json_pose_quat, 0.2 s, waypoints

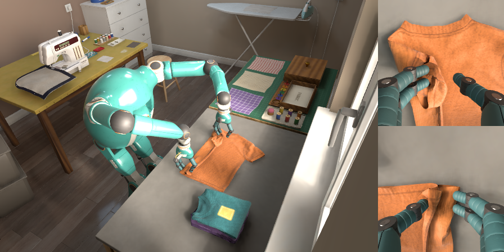R 495 -129 37, 3 0 -100, -100 0 -3, 37, tips 0 -28 146, 12 26 147, -12 26 147. L 553 183 53, 3 -1 -100, 99 -15 3, 37, tips 0 28 146, 12 -26 147, -12 -26 147. Base. Camera 1032 -913 1066, -42 66 -62, 86 51 -5
{"right": {"position": [0.495, -0.129, 0.037], "rotation": [0.009, -0.708, 0.706, -0.011], "gripper": 0.037, "thumb": [0.000, -0.028, 0.146], "index": [0.012, 0.026, 0.147], "middle": [-0.012, 0.026, 0.147]}, "left": {"position": [0.553, 0.183, 0.053], "rotation": [0.012, 0.757, 0.654, 0.010], "gripper": 0.037, "thumb": [0.000, 0.028, 0.146], "index": [0.012, -0.026, 0.147], "middle": [-0.012, -0.026, 0.147]}, "base": [0.000, 0.000, 0.000]}

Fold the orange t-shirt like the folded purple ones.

{"right": {"position": [0.494, -0.129, 0.040], "rotation": [0.034, -0.707, 0.705, -0.035]}, "left": {"position": [0.541, 0.172, 0.057], "rotation": [0.047, 0.747, 0.662, 0.039], "thumb": [0.000, 0.027, 0.146], "middle": [-0.012, -0.027, 0.147]}}
